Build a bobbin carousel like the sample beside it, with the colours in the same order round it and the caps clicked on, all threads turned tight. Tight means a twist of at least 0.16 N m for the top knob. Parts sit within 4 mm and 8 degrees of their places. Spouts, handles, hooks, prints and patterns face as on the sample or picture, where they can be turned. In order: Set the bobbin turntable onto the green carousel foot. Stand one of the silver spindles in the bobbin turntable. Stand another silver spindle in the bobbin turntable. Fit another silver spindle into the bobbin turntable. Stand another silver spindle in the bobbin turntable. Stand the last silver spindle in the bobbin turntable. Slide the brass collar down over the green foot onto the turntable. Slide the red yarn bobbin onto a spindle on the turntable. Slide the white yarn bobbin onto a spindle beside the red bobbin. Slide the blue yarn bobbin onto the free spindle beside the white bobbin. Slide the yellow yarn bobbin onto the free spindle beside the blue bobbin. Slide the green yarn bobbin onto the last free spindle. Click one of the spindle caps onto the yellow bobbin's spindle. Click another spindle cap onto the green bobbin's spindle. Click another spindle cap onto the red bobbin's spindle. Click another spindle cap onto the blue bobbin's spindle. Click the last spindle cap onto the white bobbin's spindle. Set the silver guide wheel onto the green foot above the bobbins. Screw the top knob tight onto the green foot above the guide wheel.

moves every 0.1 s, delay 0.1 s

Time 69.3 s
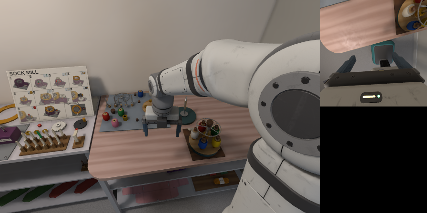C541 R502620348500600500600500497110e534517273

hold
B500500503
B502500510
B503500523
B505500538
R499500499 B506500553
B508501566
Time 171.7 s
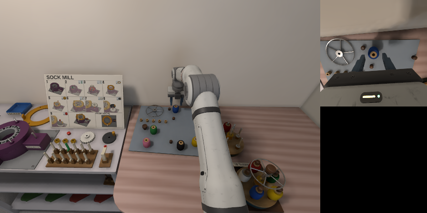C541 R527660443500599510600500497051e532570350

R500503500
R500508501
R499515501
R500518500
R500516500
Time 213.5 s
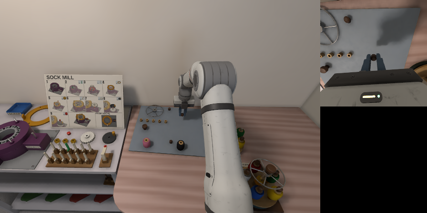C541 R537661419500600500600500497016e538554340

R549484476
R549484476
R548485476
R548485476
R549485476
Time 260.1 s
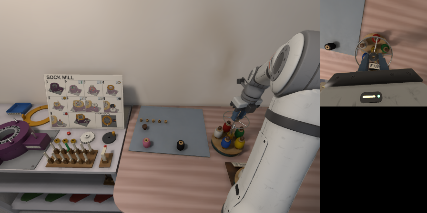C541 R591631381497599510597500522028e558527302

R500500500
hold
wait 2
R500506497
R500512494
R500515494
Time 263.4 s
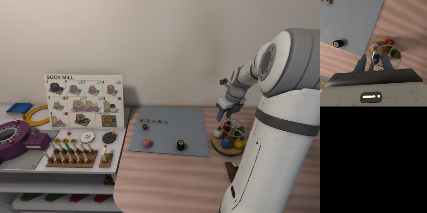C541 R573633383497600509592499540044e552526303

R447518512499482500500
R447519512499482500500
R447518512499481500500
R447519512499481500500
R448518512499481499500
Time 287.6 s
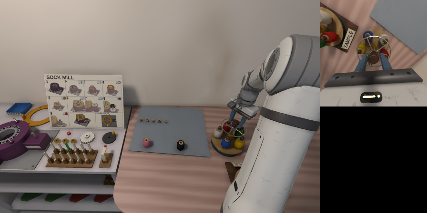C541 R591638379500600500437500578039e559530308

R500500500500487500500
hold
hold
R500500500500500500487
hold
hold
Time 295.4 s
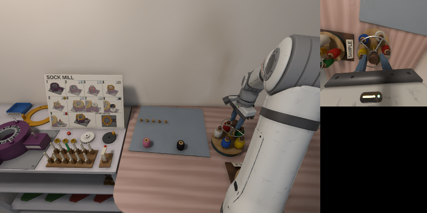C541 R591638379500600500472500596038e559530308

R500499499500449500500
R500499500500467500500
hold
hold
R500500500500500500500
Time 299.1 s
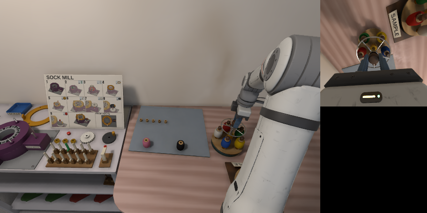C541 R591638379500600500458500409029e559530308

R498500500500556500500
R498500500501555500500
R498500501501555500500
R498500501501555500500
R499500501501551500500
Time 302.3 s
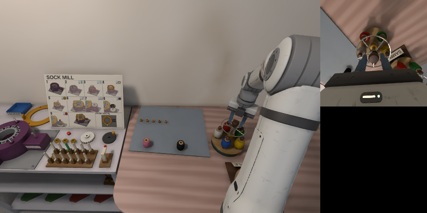C541 R591638379500600500587500450039e559530308

R500500500500444500500
R500500500500445500500
R500500500499445500500
R500499500499445500500
R500500500500445500500
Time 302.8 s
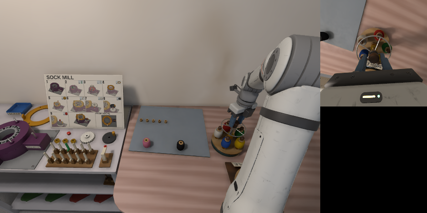C541 R591638379500600500589500545039e559530308

R500499499500445501500
R500500499500445501500
R500500500500445500500
R500500500500445500500
R500499500500445500500
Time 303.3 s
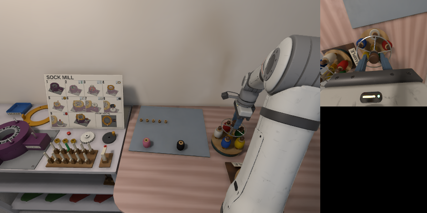C541 R591639379500600500511500599039e559530308

R500500500500445500500
R500500500500445500500
R500500500500448500500
R500500500500467500500
R500500500500487500500
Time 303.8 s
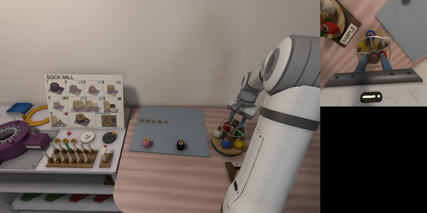C541 R591638379500600500424500565039e559530308

hold
hold
R500499500500500500487
hold
hold
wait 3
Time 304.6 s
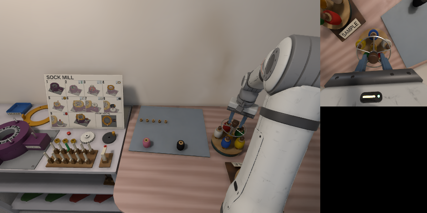C541 R591638379500600500417500556039e559530308

hold
hold
hold
hold
R499500500500522500500
R499500500500544500500
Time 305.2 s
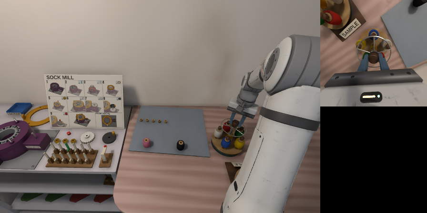C541 R591638379500600500418500558029e559530308

R500500500500555500500
R500500500500556500500
R500500500500557500500
R500500500500557500500
R500500499500557499500
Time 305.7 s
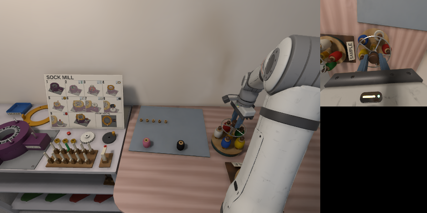C541 R591638379500600500500500600030e559530308

R500500499500557499500
R500500499500557500500
R500500499500557500500
R500500498500557500500
R499500499500556500500
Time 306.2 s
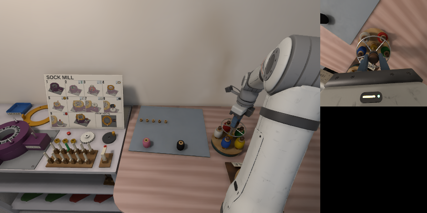C541 R591638379500600500584500555030e559530308

R499500499500556500500
R499500498500557500500
R499500498500557500500
R499500499500557501500
R499500500500557501500
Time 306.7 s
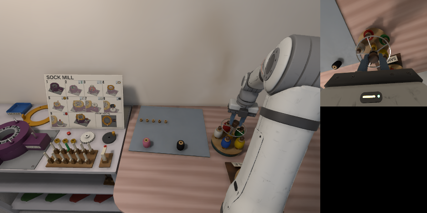C541 R591638379501600500592499460030e559530308

R499501500500557500500
R500501500500557500500
R499500500500557500500
R500500500500556500500
R501500500500556500500
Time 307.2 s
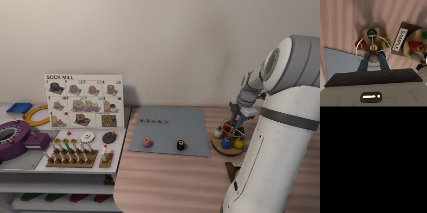C541 R591639379500600500517500401030e559530308

R500500499501557500500
R500500499500557499500
R500500499500557499500
R500500499500557500500
R500500498500557500500
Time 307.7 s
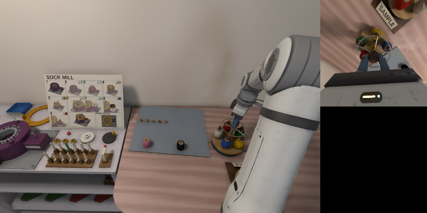C541 R591639379500600500427500432030e559530308

R500500498500557500500
R499500498500556500500
R499500499500553500500
R499500499499535500500
hold
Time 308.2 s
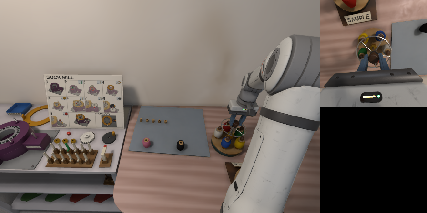C541 R591639379500600500402500519030e559530308

hold
hold
R499500500500501500510
hold
hold
hold
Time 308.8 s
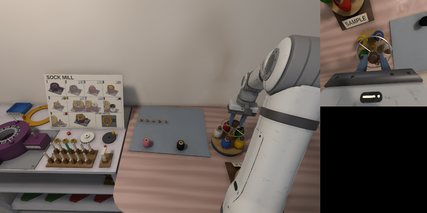C541 R591639379500600500403500524038e559530308

hold
hold
R500500500500478501500
R500500500500456501500
R500500500500446500500
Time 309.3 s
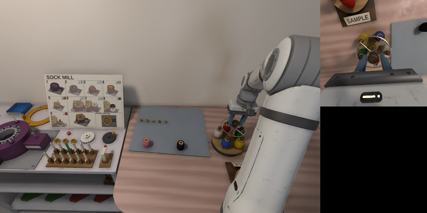C541 R591639379500600500400500505039e559530308

R500499500500445500500
R500499499500445500500
R500500499500445501500
R500500500500445501500
R500500500500444500500
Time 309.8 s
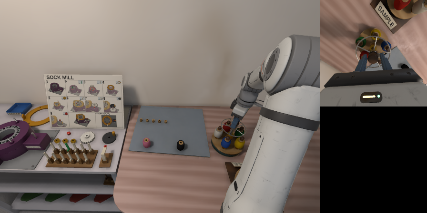C541 R591639379500600500441500419039e559530308

R500500500500444500500
R500500500500445500500
R500500500500445500500
R500500500500445500500
R500499500500445500500
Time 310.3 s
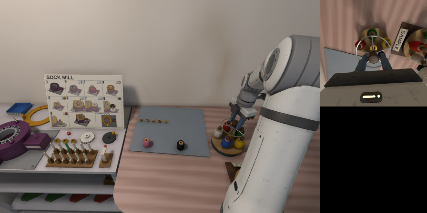C541 R591639379500600500536500407039e559530308

R500500500499445500500
R500500500499445500500
R500500500500445501500
R500499499500445501500
R500500499500445500500
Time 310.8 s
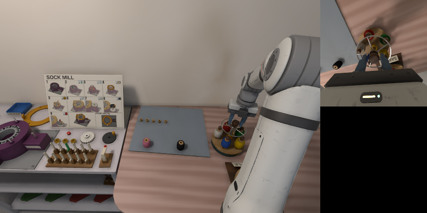C541 R591639379499600500598501478039e559530308

R500500500500445500500
R500500500500445500500
R500500500500445500500
R500499500500444500500
R500499500500444500500
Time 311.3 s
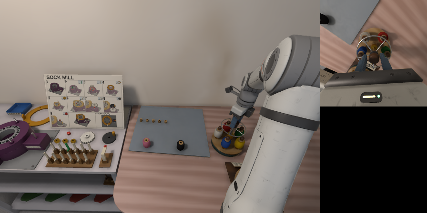C541 R591639379500600500572500570039e559530308

R500500500500445500500
R500500500500445500500
R500500500500445500500
R500500500500445500500
R500500500500445500500
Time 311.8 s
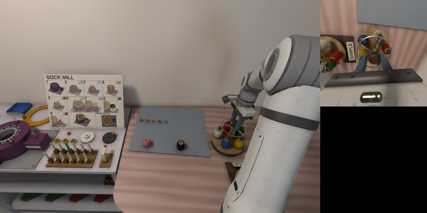C541 R591639379500600500481500598039e559530308

R500500500500445500500
R500500500500448500500
R500500499500467500500
R500499499500487500500
hold
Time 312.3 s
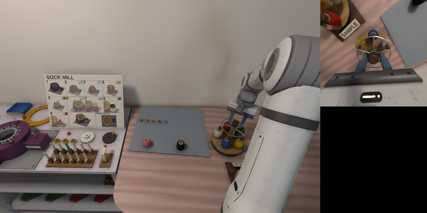C541 R591639379500600500417500556039e559530308

hold
R500500500500500500487
hold
hold
hold
hold
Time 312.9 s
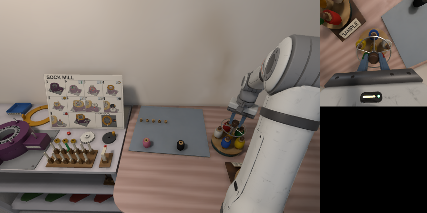C541 R591639379500600500417500555029e559530308

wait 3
R500500500500522500500
R500500500500544500500
R500500500500556500500
R500500500500557500500
R500500500500557500500
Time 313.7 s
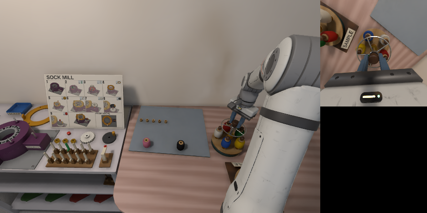C541 R591639379500600500452500588030e559530308

R500500500500557500500
R500500500500557500500
R501500499500557500500
R501500499500557500500
R500500499500556500500
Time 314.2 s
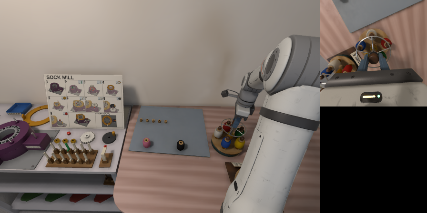C541 R591639379500600500547500588030e559530308

R499500499500556500500
R499500499499557500500
R499500498499557500500
R499500498500557500500
R499500499500557500500
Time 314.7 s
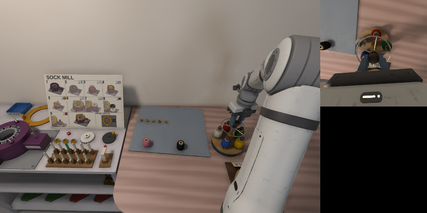C541 R591639379500600500600500509030e559530308

R499500499500557500500
R499500500500557500500
R499500500500557500500
R500500500500557500500
R501500501501557500500
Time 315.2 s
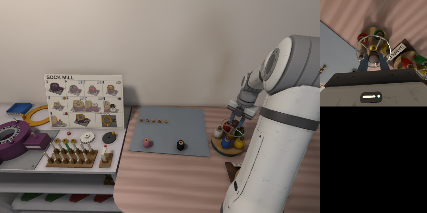C541 R591639379500600499562500422030e559530308

R501500500501556500500
R500500499500557500500
R500500499500557500500
R500500499500557500500
R500500499500557499500
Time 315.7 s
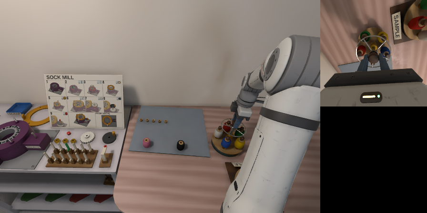C541 R591639379500600500468500405030e559530308

R500500499499557500500
R500500498500556500500
R500500498500557500500
R499500498500557500500
R499500499499553500500
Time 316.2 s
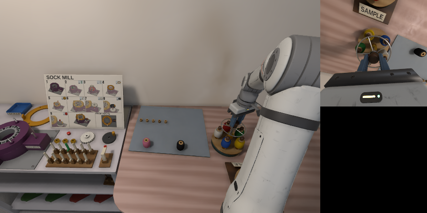C541 R591639379500600501403500474030e559530308

R499500499499535500500
hold
hold
hold
R499500499500501500510
hold
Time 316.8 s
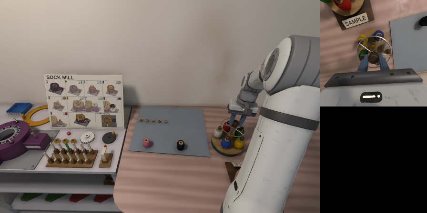C541 R591639379500600500403500524029e559530308

hold
hold
hold
hold
R500500500500478500500
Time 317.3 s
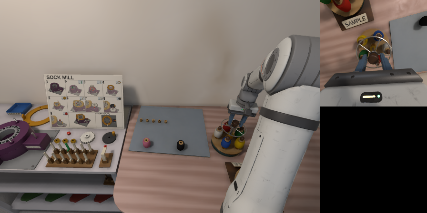C541 R591639379500600500403500525039e559530308

R500500500500456500500
R500500500500445501500
R500499500500445501500
R500500500500445500500
R500500500500445500500
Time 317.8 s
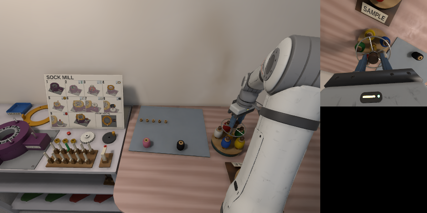C541 R591639379500600500414500448039e559530308

R500500500500445500500
R500500500500445501500
R500499500500445500500
R500499500500445500500
R500500500500445500500
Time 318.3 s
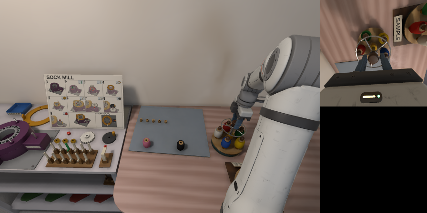C541 R591639379500600500496500400039e559530308

R500500500499445500500
R500500500499444500500
R500500500500444500500
R500500499500445501500
R500500499500445501500
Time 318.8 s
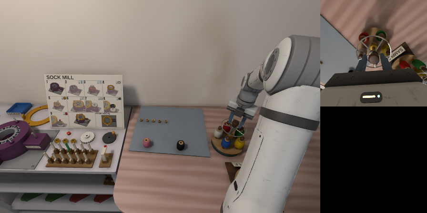C541 R591639379500600500582500442039e559530308

R500500500500445500500
R500500500500445500500
R500499500500445500500
R500499500500445500500
R500500500500445500500
